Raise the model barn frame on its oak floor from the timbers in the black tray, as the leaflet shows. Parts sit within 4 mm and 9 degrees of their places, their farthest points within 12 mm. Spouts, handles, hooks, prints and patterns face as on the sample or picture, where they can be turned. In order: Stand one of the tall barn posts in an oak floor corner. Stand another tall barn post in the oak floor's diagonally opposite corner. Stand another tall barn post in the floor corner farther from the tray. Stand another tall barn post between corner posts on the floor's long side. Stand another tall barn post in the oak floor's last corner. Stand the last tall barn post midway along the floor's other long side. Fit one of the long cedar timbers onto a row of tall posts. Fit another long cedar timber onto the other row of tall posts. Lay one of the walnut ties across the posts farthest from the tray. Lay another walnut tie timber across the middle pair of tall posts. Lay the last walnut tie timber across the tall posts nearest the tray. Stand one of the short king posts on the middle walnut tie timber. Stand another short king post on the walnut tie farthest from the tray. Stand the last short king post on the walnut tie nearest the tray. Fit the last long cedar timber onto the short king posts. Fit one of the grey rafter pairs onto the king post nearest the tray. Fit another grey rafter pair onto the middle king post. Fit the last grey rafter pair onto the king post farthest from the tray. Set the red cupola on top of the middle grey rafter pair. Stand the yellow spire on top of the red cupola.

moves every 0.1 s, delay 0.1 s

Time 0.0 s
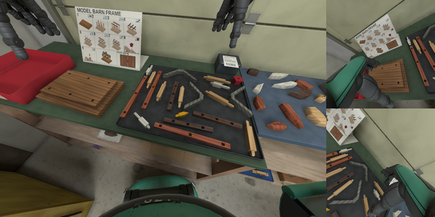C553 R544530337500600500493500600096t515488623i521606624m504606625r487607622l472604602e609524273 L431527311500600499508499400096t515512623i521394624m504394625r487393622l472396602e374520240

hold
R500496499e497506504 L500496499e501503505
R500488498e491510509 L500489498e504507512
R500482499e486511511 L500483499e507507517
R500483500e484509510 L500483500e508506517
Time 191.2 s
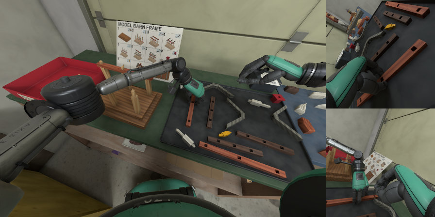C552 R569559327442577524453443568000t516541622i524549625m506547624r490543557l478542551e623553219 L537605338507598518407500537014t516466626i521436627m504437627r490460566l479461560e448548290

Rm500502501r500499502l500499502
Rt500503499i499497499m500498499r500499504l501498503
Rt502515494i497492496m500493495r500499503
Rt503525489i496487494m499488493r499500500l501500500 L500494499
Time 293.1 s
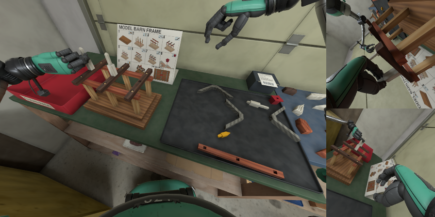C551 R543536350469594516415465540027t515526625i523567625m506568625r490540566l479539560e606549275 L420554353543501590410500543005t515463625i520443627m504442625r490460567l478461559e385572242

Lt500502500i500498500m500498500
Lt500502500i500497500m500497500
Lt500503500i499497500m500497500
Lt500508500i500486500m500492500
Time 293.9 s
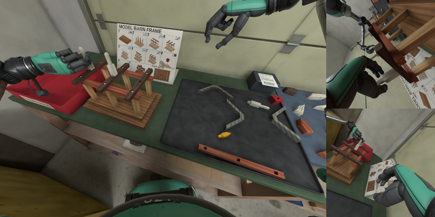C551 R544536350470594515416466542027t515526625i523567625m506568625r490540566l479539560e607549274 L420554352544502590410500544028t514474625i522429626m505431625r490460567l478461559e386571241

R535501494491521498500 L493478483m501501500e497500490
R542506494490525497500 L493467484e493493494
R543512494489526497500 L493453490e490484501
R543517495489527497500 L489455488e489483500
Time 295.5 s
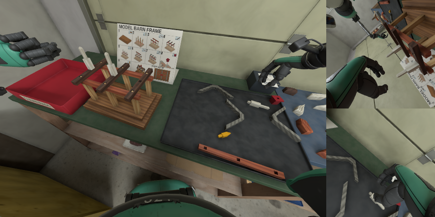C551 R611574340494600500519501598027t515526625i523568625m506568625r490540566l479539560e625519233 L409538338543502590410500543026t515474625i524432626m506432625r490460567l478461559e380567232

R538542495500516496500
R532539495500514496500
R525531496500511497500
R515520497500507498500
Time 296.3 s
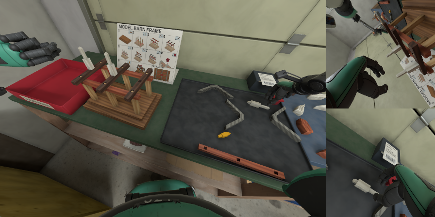C551 R631596337501600500546500589027t515526625i523568625m506568625r490540566l479539560e625521234 L409538338543502590410500543026t515474625i524432626m506432625r490460567l478461559e380567232

R500504499
R500510498
R500514497
R500516498
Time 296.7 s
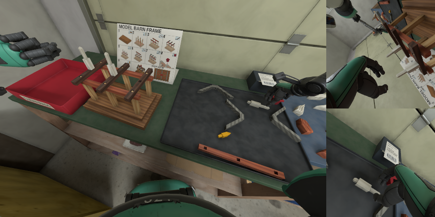C551 R631598337501600500546499589027t515526625i523568625m506568625r490540566l479539560e625521235 L409538338543502590410500543026t515474625i524432626m506432625r490460567l478461559e380567232

R500515499
R500513499
R501510499
R500507500
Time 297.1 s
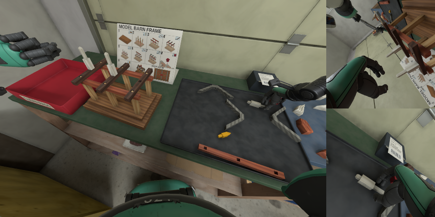C551 R631604336501600500546500589027t515526625i523568625m506568625r490540566l479539560e626523235 L409538338543502590410500543026t515474625i524432626m506432625r490460567l478461559e380567232

R500504500
hold
hold
hold
Rt501513500i498495501m497494501
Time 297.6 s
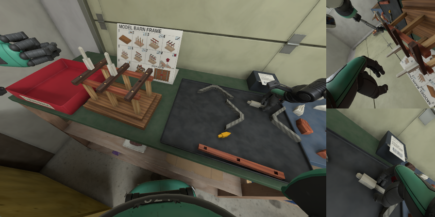C551 R631606336501600500546500589027t515526625i523568625m506568625r490540566l479539560e626524236 L409538338543502590410500543026t515474625i524432626m506432625r490460567l478461559e380567232

hold
Ri499494500m498493500
Ri499494500m500493499
Ri500494500
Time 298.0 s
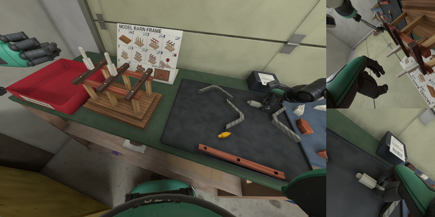C551 R631606336501600500546499589009t516538625i522562626m504561626r490540566l479539560e626524236 L409538338543502590410500543026t515474625i524432626m506432625r490460567l478461559e380567232

Rt500503499i499494500
Rt500504498i499494499m500495498
Rt499504498i499492498m500495497
Rt499506497m500494496
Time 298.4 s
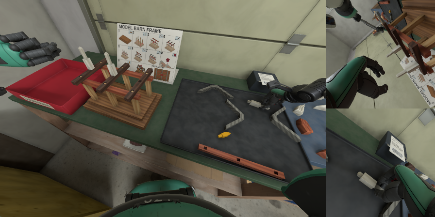C551 R631605336501600500546499589007t516536625i521558627m504557626r490540566l479539560e626524236 L409538338543502590410500543026t515474625i524432626m506432625r490460567l478461559e380567232

Rt499510496
Rt500515495m501497498
hold
R500498500
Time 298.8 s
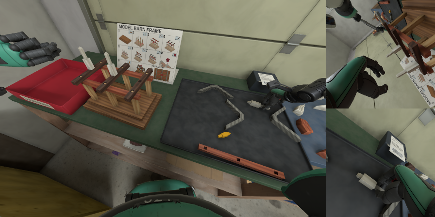C551 R631605336501600500546499589006t514536624i521557626m504556624r490540566l479539560e626524236 L409538338543502590410500543026t515474625i524432626m506432625r490460567l478461559e380567232

R500493500
R500485500
R499477500
R496471502500498499500
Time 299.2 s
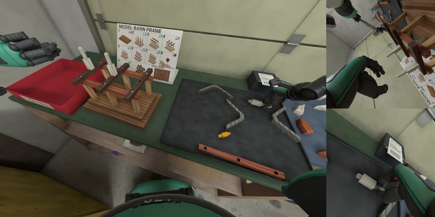C551 R631602336501600500546499589006t514537624i521557627m505557624r490540566l479539560e625523235 L409538338543502590410500543026t515474625i524432626m506432625r490460567l478461559e380567232

R482471509498492497500
R467473516496485494500
R455475521495479493500
R450475523495477492500
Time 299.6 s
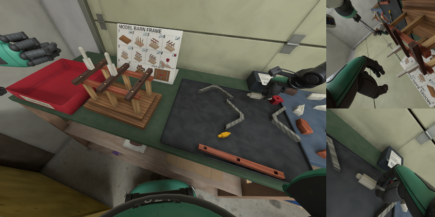C551 R622590341507600497533500594006t514537624i521557627m505557625r490540566l479539560e625523236 L409538338543502590410500543026t515474625i524432626m506432625r490460567l478461559e380567232

R447476523494476491500
R447476522494475491500e488546537
R447476521494475491500e482538542
R447475521495475491500
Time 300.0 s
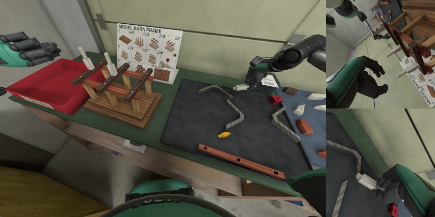C551 R602581350521598494499506600006t514537624i521557627m505557625r490540566l479539560e623541248 L409538338543502590410500543026t515474625i524432626m506432625r490460567l478461559e380568232

R446476521494475491500
R446475520494475491500
R446475519495475491500
R446475516497476491500
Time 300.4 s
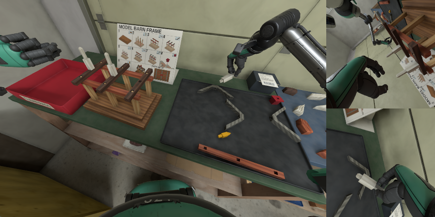C551 R580570358535594496467517593006t514537624i521557627m505557625r490540566l479539560e612550267 L409538338543502590410500543026t515474625i524432626m506432625r490460567l478461559e380567232

R445476512499477490500
R444476508501477490500
R443477504504478490500
R444478499506480490500
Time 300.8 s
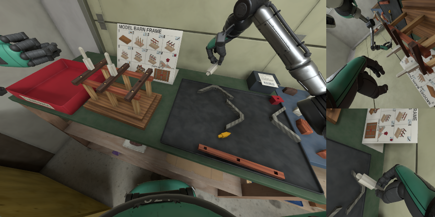C551 R558560363548588508441525577006t514537624i521557627m505557625r490540566l479539560e598549283 L409538338543502590410500543026t515474625i524432626m506432625r490460567l478461559e380567232

R444479493509482490500
R444480488512483490500e482493513
R444482483516484491500e485495510
R445484479518485492500e486497508
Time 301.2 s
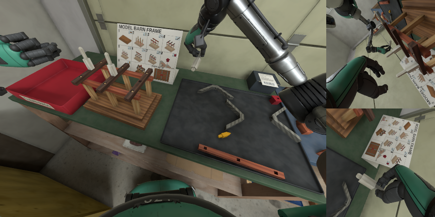C551 R535552362555577533427525564006t514537624i521557627m505557625r490540566l479539560e589546290 L409538338543502590410500543026t515474625i524432626m506432625r490460567l478461559e380567232

R446486474520486493500
R448487471522488493500
R449490469524489493500
R449491469524489493500
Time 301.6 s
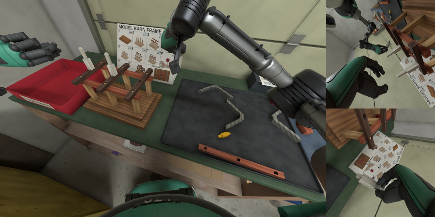C551 R513545352553556563418516555006t514537624i521557627m505557625r490540566l479539560e583545293 L409538338543502590410500543026t515474625i524432626m506432625r490460567l478461559e380567232

R448495469524488493500
R448498469524488494500
R449503469524488494500
R451506470523489494500e470500507
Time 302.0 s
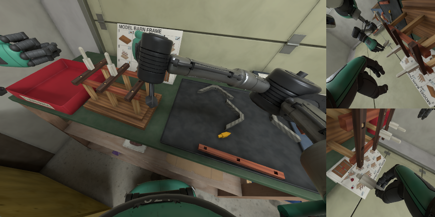C551 R491542340545525586411507545006t514537624i521557627m505558625r490540566l479539560e573546297 L409538338543502590410500543026t515474625i524432626m506432625r490460567l478461559e380567232

R460508476519491494500
R471508483514493496500
R485506491508496498500
hold
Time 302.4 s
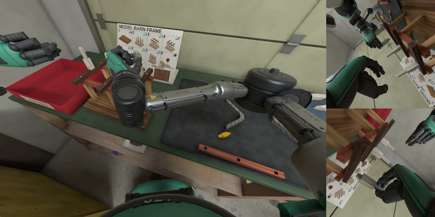C551 R476545332535500594406504535006t514537624i521557627m505558625r490540566l479539560e562547299 L409538338543502590410500543026t515474625i524432626m506432625r490460567l478461559e381567232

hold
hold
hold
hold
R501500500499499500500
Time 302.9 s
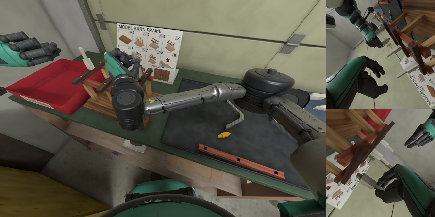C551 R475545332535499594406504535006t514537624i521557627m505558625r490540566l479539560e561547299 L409538338543502590410500543026t515474625i524432626m506432625r490460567l478461559e380567232

R501501500499498501500
R502502500499497501500
R503503499499495502500
R503504499499495502500
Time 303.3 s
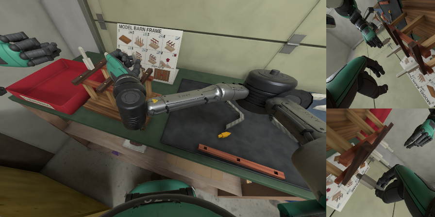C551 R476546332532501595405503532006t514537624i521557627m505558625r490540566l479539560e563547298 L409538338543502590410500543026t515474625i524432626m506432625r490460567l478461559e380567232

R502504500499497501500
R501505500
R500505500500499500500
R500505500
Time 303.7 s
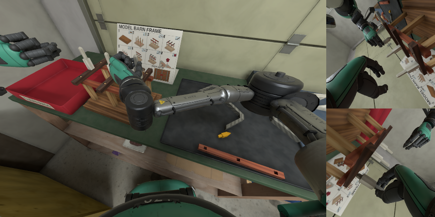C551 R476548332528502596404502528006t514537624i521557627m505558625r490540566l479539560e567548298 L409538338543502590410500543026t515474625i524432626m506432625r490460567l478461559e380567232

R500504499
hold
hold
hold
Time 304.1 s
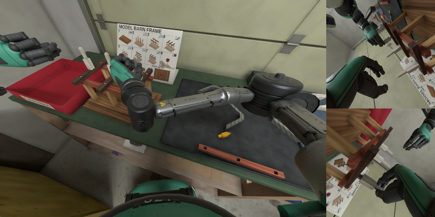C551 R476549331527502596404502527005t513537624i521557627m505558625r490540566l479539560e567549298 L409538338543502590410500543026t515474625i524432626m506432625r490460567l478461559e380567232

hold
R500502501499500500500
R500503501498500501500
R501505501
R501507500
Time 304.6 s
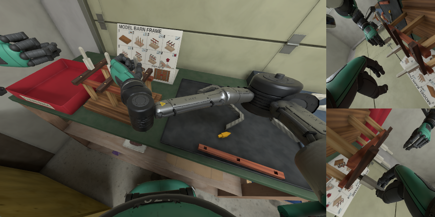C551 R476549332527503596404501527005t512537624i521557627m505558625r490540566l479539560e567549297 L409538338543502590410500543026t515474625i524432626m506432625r490460567l478461559e380567232

R500508500t502504500m499498501
R500509500t504506500m499497501
R501509501t505508500m498495501
R501510501t506512498
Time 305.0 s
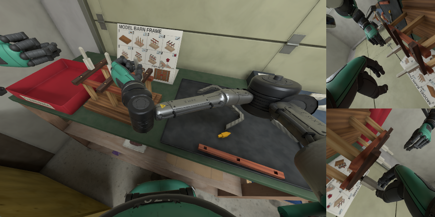C551 R476551332527503596404501527006t512536625i520557627m503558626r490540566l479539560e568550297 L409538338543502590410500543026t515474625i524432626m506432625r490460567l478461559e380567232

R501511501t506515497m500494498
R501511500t506517495m502495497
R501511500
R500512500
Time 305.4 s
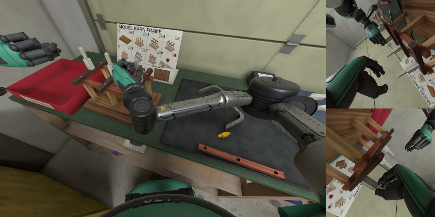C551 R476552332527503596404500527005t514538626i520558627m503558627r490540566l479539560e568551297 L409538338543502590410500543026t515474625i524432626m506432625r490460567l478461559e380568232

R500513501
R500513501t502499498m501498497e499500500
R500513501t501495499
Rt501495498
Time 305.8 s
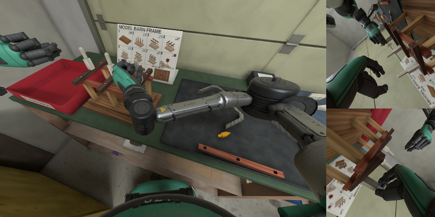C551 R476553332527502596404499527007t515537625i519558627m504559626r490540566l479539560e568552297 L409538338543502590410500543026t515474625i524432626m506432625r490460567l478461559e380568233

Rt501499497
R500501502500500500500t501504498
R501500501498500499500t501505500m500499498
Rt500504502
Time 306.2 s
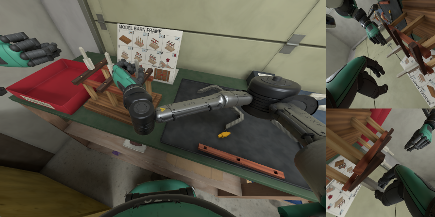C551 R476552332527502596404499527007t516534623i520556626m505558624r490540566l479539560e568551297 L409538338543502590410500543026t515474625i524432626m506432625r490460567l478461559e380568232

Rt499504502m500499499
Rt498504501
Rt498508500
Rt499511498
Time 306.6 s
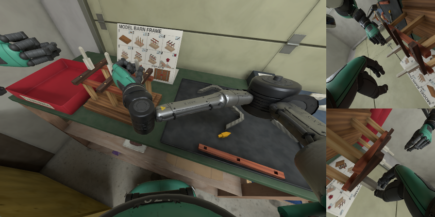C551 R476552332527503596404500527007t515534626i520556626m505557623r490540566l479539560e568551297 L409538338543502590410500543026t515474625i524432626m506432625r490460567l478461559e380567232

R501503500498501499500t500505499i500498500
Rt501499499i500499500m500500499
Rt501497500i500500499m500501500
Rt501497500i500501500m500502500
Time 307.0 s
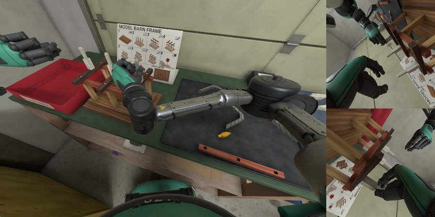C551 R476552332528504596404501528008t515535626i520557627m504558623r490540566l479539560e568551297 L409538338543502590410500543026t515474625i524432626m506432625r490460567l478461559e380567232

Rt500497499i500502499m500503500
Rt500495499i499504500m500504500
Rt500491499i501510499m500511501
Rt500493499i503513499m501511501
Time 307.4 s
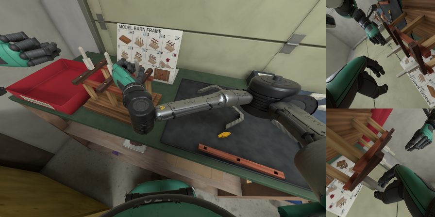C551 R476552332528504596404501528015t515530625i519559626m504562623r490540566l479539560e567551297 L409538338543502590410500543026t515474625i524432626m506432625r490460567l478461559e380567232

R499500496t500496499i504513498m501507501
R497496490t500500499i504509499m501501501
R500489484497498498500i503500500m501498501 L500500500
R506485479492496497500i501496501m501497500
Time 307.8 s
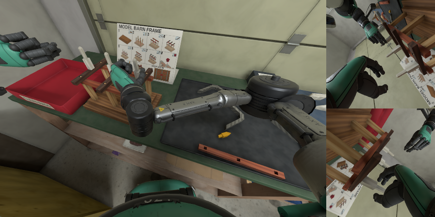C551 R476552329527505596404502527031t515526624i523573624m506570625r490540566l479539560e567551297 L409538338543502590410500543026t515474625i524432626m506432625r490460567l478461559e380567232

R514485480487494495500i500494501
R521487484483493493500
R525491489481492492500m500499500
R526493490480491492500
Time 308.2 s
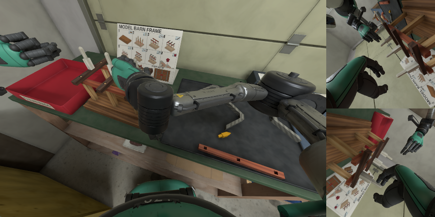C551 R482547322520521596402514517027t515526624i524567625m506568625r490540566l479539560e572548297 L409538338543502590410500543026t515474625i524432626m506432625r490460567l478461559e380567232

R525494490480491492500e530486492
R525495490480491492500
R525496491479491492500
R525497491478491492500
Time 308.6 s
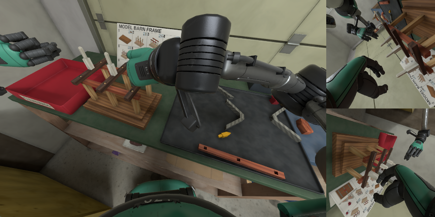C551 R492545317511545588404527499026t515526624i524567625m506567625r490540566l479539560e584543293 L409538338543502590410500543026t515474625i524432626m506432625r490460567l478461559e380567232

R526497491478490491500
R528497490477490490500
R530498490475490490500
R531498489474489490500
